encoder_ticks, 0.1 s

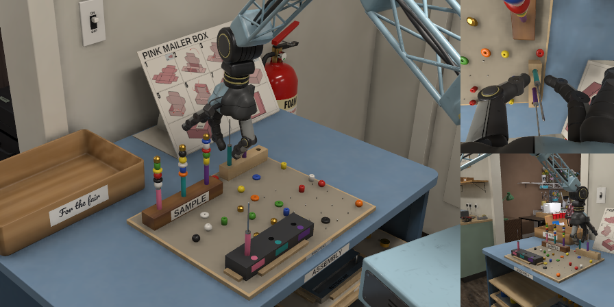R joints -6 54 -2 79 5 42 -17, 878 76 97, 9 4 -100, 95 31 10, 27, tips 0 -26 175, 30 124 157, 0 24 178, -30 125 157. Torso joints 617. Camera -453 796 919, 77 -42 -49, -47 -88 1
1981,2662,2026,2949,2103,2521,1856,27,0,-26,175,30,124,157,0,24,178,-30,125,157,617

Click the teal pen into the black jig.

1981,2662,2026,2948,2103,2521,1856,22,0,-23,175,30,125,157,0,21,178,-30,125,157,617
